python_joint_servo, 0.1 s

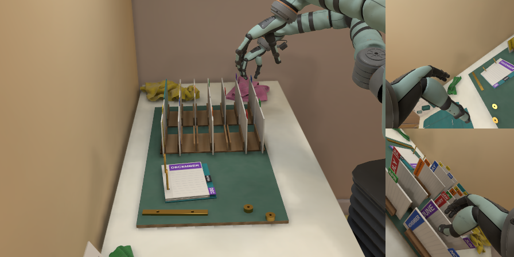R joints 92 135 -107 89 154 -54 -31, 299 -661 197, 5 6 -100, 100 -3 5, 26, tips 13 20 104, 20 59 105, 5 59 105. L joints 145 27 -92 68 -105 99 -139, 484 -98 444, 0 0 -100, -100 0 0, 81, tips 13 10 103, 18 -89 104, 3 -90 105. Torso joints 231. Base. Camera 875 928 800, -19 -88 -44, -97 23 -3
right.servo_j([1.613, 2.355, -1.876, 1.546, 2.685, -0.944, -0.540])
right.gripper.move(0.026)
right.move_thumb(0.013, 0.020, 0.104)
right.move_index(0.020, 0.059, 0.105)
right.move_middle(0.005, 0.059, 0.105)
left.servo_j([2.539, 0.468, -1.609, 1.195, -1.840, 1.729, -2.433])
left.gripper.move(0.081)
left.move_thumb(0.013, 0.010, 0.103)
left.move_index(0.018, -0.089, 0.104)
left.move_middle(0.003, -0.090, 0.105)
torso.move(0.231)
base.move(0.000, 0.000, 0.000)

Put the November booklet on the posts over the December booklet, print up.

right.servo_j([1.677, 2.340, -1.951, 1.451, 2.709, -0.999, -0.449])
left.servo_j([2.538, 0.469, -1.609, 1.197, -1.840, 1.727, -2.431])
